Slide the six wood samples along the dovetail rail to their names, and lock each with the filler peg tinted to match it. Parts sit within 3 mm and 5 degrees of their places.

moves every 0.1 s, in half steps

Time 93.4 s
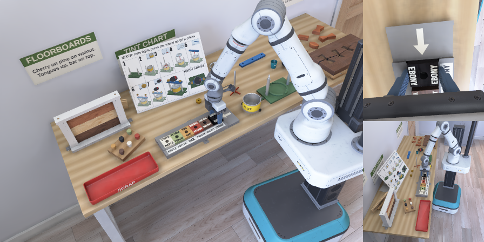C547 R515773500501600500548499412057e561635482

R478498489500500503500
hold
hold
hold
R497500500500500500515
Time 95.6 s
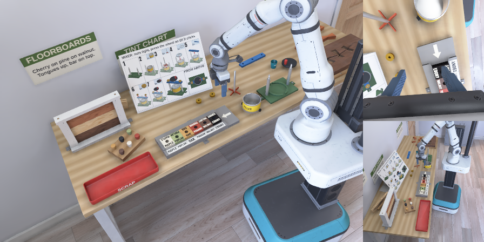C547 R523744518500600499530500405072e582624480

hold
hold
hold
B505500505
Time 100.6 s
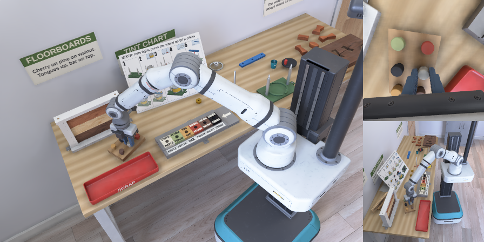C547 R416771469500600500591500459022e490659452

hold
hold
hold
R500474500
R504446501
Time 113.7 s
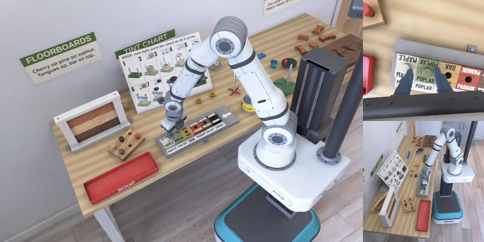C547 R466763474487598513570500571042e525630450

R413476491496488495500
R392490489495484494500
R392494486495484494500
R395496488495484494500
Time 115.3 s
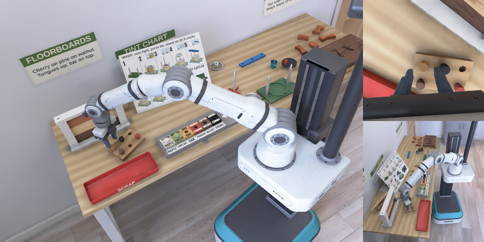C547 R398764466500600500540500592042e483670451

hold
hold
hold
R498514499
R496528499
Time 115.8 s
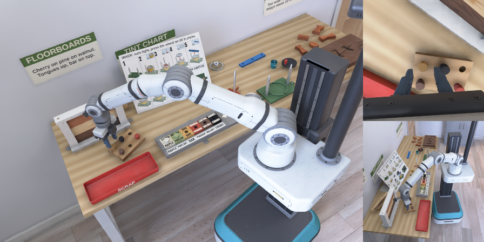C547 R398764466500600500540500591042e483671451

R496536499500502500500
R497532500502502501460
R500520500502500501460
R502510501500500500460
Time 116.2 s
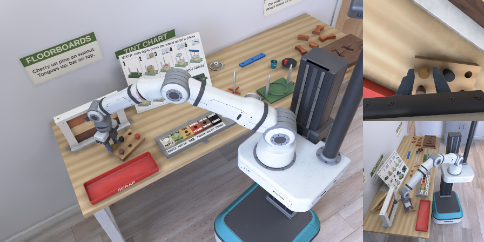C547 R397771466500600501541500591032e481674451

hold
hold
hold
hold
hold
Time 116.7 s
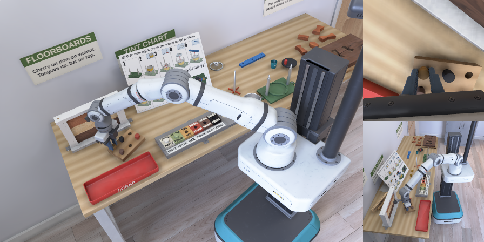C547 R397771466500600500541500591022e481674451

R501472498
R506444499
R534426505
R568432512500502500500
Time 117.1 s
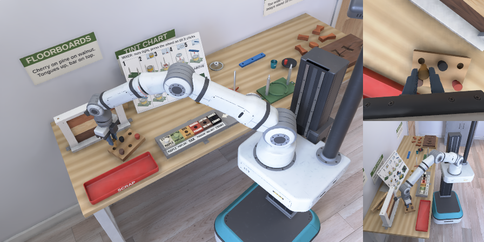C547 R401761467499600500541500591022e484668451

R594448516500504500500
R608466518500506500500
R614484520
R616492520498504499500
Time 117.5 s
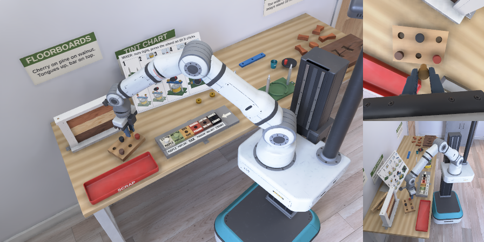C547 R423755471499600500544500590022e499649451

R619496519500506497500
R618498518
R616500520501504498500
R616500520500504500500
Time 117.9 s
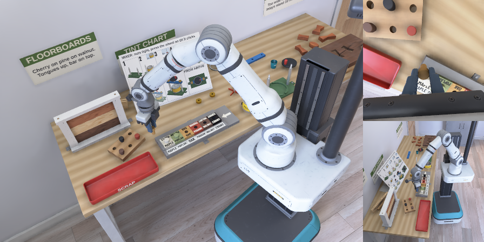C547 R447754475499600501547500588022e514637452

R616502520500506500500
R616502520498506499500
R615506519500504497500
R608510518501504498500
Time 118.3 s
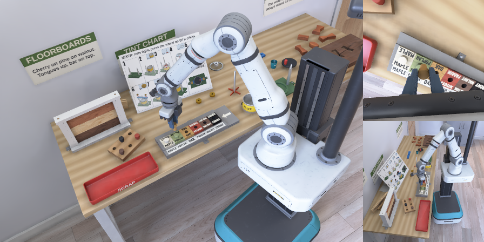C547 R471755479499600500550500586022e528629453

R582520512501504498500
R553528509
R524522505
hold
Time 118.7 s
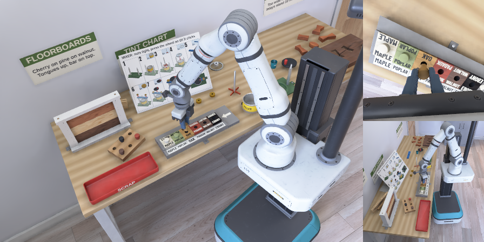C547 R481759480500600500552500586022e532627454

hold
hold
R500500500
R500504500
R499508502
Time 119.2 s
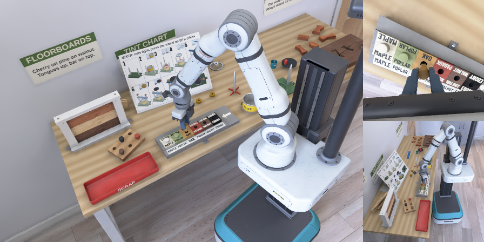C547 R481760480500600500552500586022e532627454

R499512502
R499512502
R500510500
R500510500
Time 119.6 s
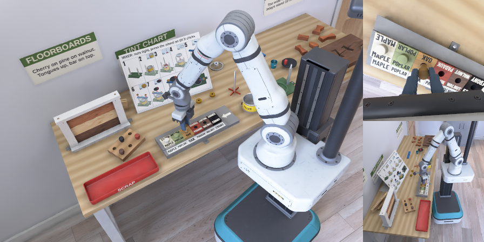C547 R481762481500600500552500586022e530628455

R500510500
R500510500
R500510500
R500510500
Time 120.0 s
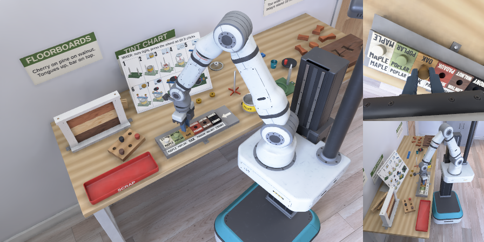C547 R481764481500600500552500586022e529629456

R500510500
R500510500
R500512500
R500510500
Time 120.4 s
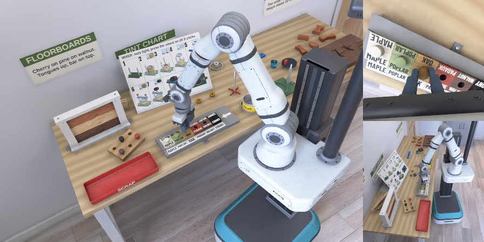C547 R481766481500600500552500586022e527630457

R500510500
R500510500
R500510500
R500510500
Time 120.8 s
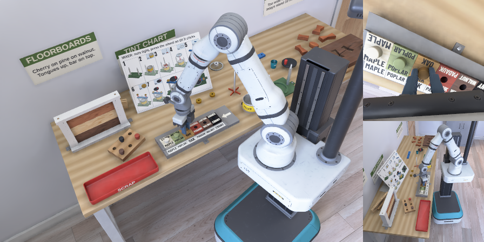C547 R481769481500600501552500586022e525631457

R500508500
hold
hold
R500502500500500500515
R497500500
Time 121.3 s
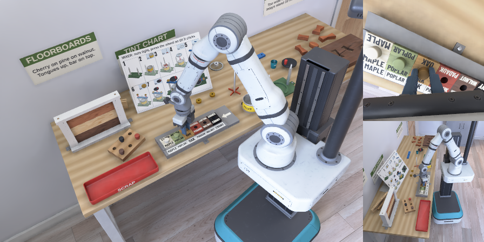C547 R481769481500600500552500586023e525632458

hold
hold
hold
hold
hold
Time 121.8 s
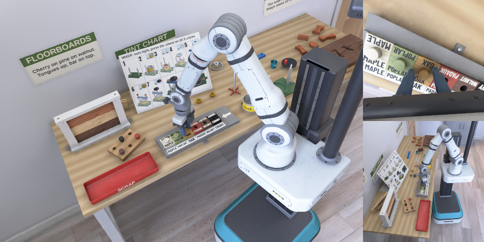C547 R480769481500600500552500586037e525632458

R488472499500500500505
R471450499500498500500
R434452499499496502500
R401474497500494500500
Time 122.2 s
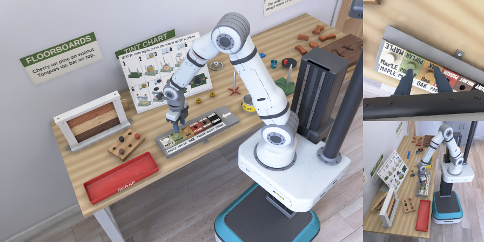C547 R471761480499600500550500587042e526630455

R381492498500494500500
R379496497500492500500
R384498497499492502500
R381500498499492502500
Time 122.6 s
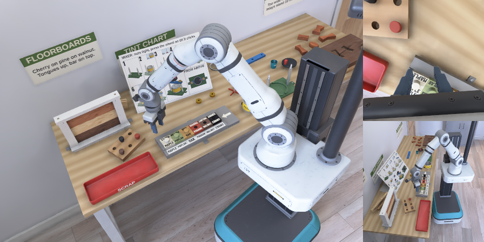C547 R447761480500600500545500589042e513638456

R382502496500494500500
R389504497500494500500
R412512498502494501500
R438520500500494503500
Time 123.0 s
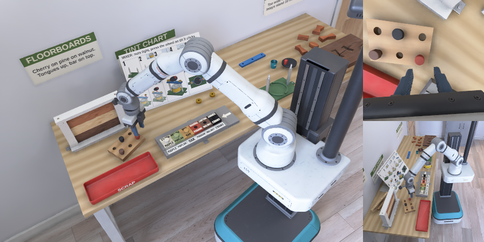C547 R426763479500600500541500591042e500649456

R468514499
hold
hold
R502500501
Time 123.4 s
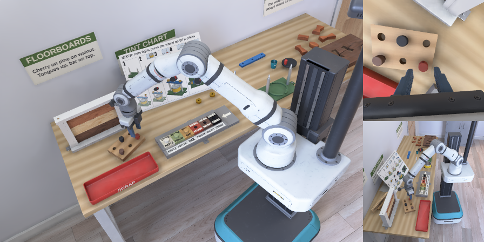C547 R424764479499600500540500591042e498652457

hold
hold
R498514499
R497528500500502497500
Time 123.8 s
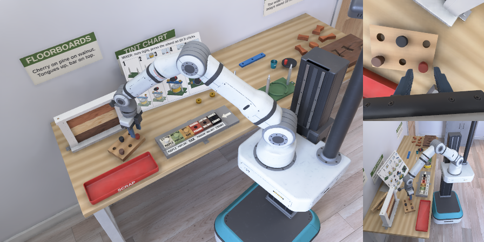C547 R424766479499600500541500591042e497653457

R497536500
R500532500500500500460
R500520500499500502460
R500510500500500500460
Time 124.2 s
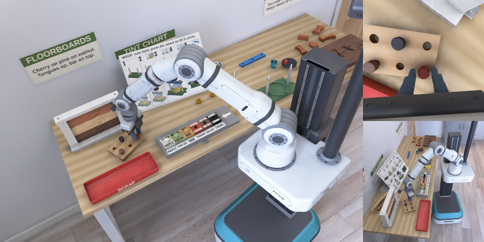C547 R423771479500600499541501591027e494656458

R500504500
hold
hold
hold
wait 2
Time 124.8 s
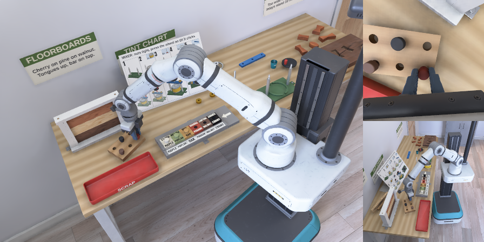C547 R423771479500600500541500591022e494656458

R500474500
R504446501
R529428504500502500500
R561430507500504500500
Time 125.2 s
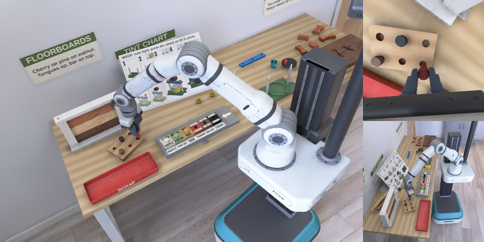C547 R425763479500600500541500591022e499651457

R588446512500504500500
R603466510500504500500
R611484511500506500500
R612492512498506499500
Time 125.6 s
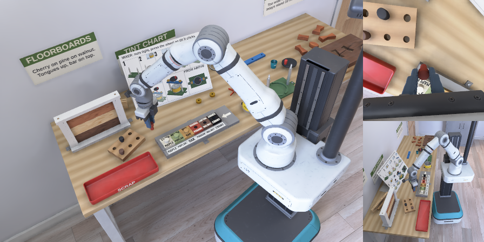C547 R445755482499600500545500589022e514638456

R614496513500506497500
R612498512501506498500
R613500510501506498500
R615502511500506500500
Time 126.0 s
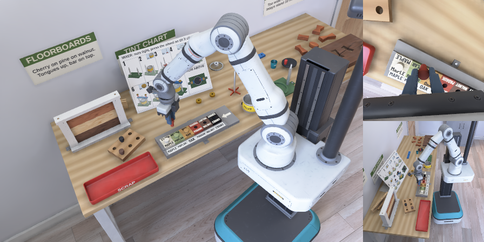C547 R465754484499600500548500588022e528629455

R611506513498506499500
R603510510
R579520507501502498500
R551528505501502498500
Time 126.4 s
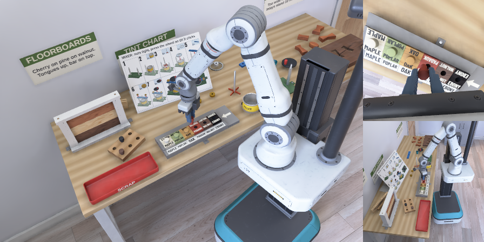C547 R489756486499600500551501586022e538625455

R522522504
R508510503
hold
hold
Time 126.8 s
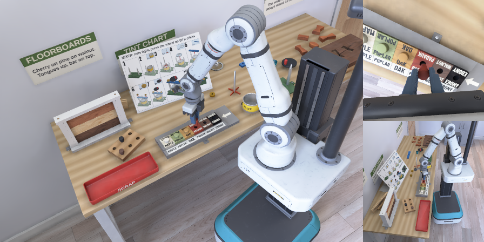C547 R492759487500600500552500586022e538626456

R498500499
R497504498
R496508499
R496510499
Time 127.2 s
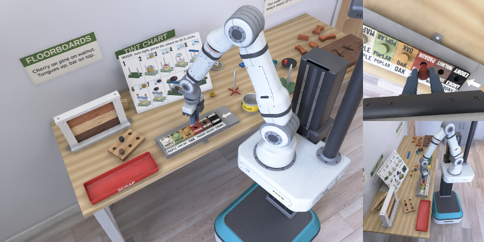C547 R492761487500600500551500586022e537626456

R497510500
R500510500
R500512500
R500512500
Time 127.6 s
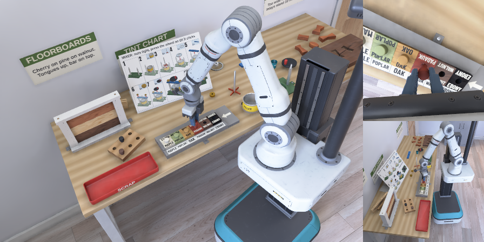C547 R491763487500600500552500586022e535627457

R500510500
R500512500
R502510501
R500510500
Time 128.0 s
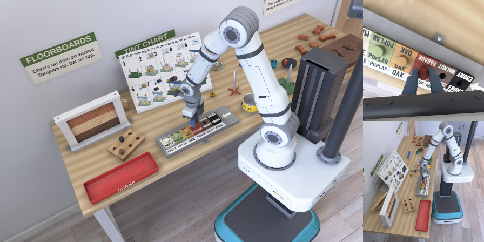C547 R492765487500600500552500586022e534628459

R500510500
R500510500
R500510500
R500510500
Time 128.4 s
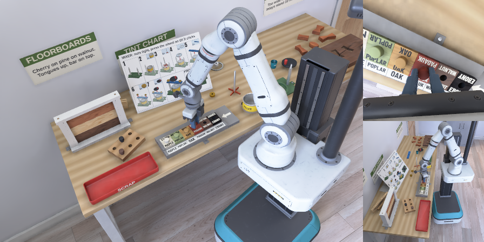C547 R492767487500600500552500586022e532629460

R500512500
R500510500
R500510500
R500508500
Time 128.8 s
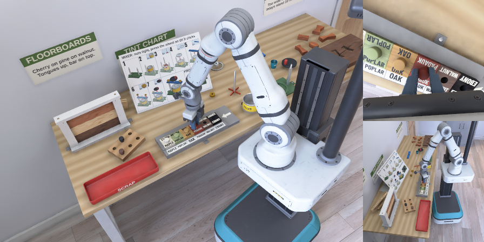C547 R492769487500600500552500586022e530630461

hold
R500504500
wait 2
R498502499500500500515
R497500500
hold
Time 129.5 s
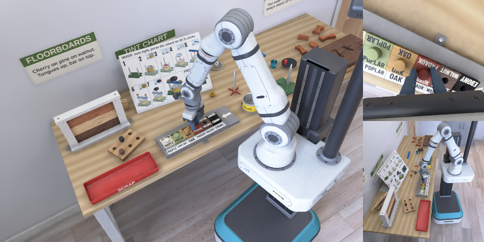C547 R491769487500600500552500586028e530630461

hold
hold
hold
hold
R491474496500500500505
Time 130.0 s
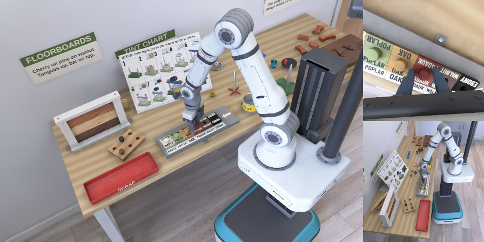C547 R491769487500600500552500586037e530630461

R474452491
R441452480502498501500
R412474468500496500500
R394490466500496500500
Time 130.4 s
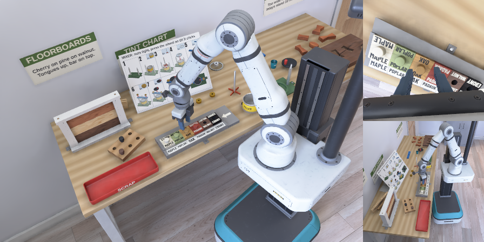C547 R480761483500600500550500586042e530629456

R393494464500496500500
R393496464499494502500
R391498463499494502500
R393500464
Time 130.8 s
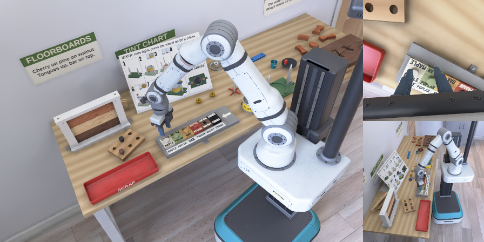C547 R455761475500600500547500588042e518634453

R394500463500496500500
R394500463
R393500464499496502500
R394500466499496502500
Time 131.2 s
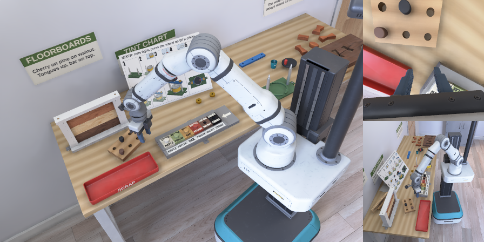C547 R434761467500600500545500589042e506643451

R395500464500494503500
R395504464
R401506466500496500500
R422512475500496500500
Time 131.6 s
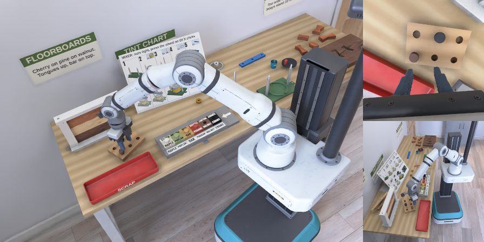C547 R413762460500600500542500591042e493654447

R447518484
R474514491
hold
hold
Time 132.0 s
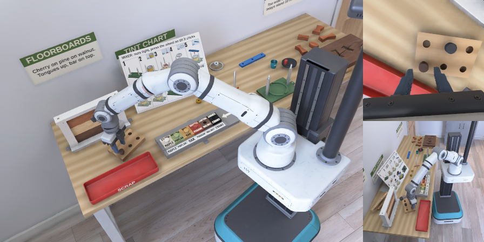C547 R408764458500600500541500591042e489660446

hold
hold
R500514500500498500500
R499526502
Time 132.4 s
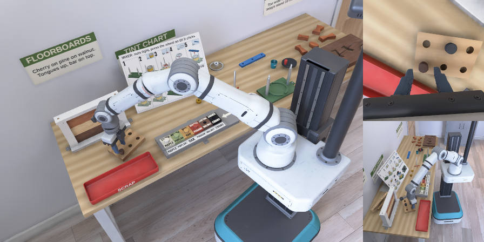C547 R408765458500600500541500591042e488660446

R499534502
R499532502499500502460
R500520500499500502460
R500510500500500500460
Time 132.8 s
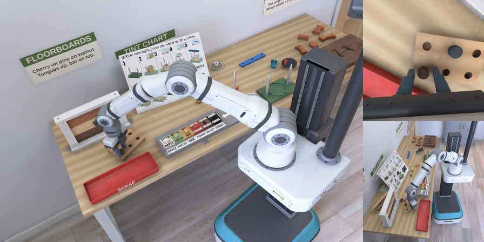C547 R408771459499600500540500591032e487663447

R501502498500500500464
hold
hold
hold
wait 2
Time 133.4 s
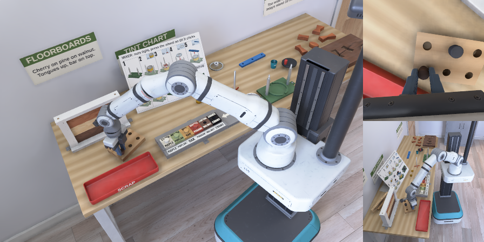C547 R408771458499600500540500591022e487663447

R500474500
R503446502
R527428510
R555432520500502500500
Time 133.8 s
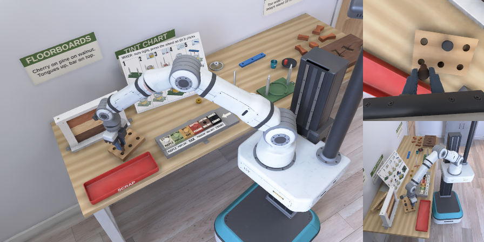C547 R411761460499600500541500591022e490658447

R579448530500504500500
R596466535
R604482538500504497500
R605490536500504497500
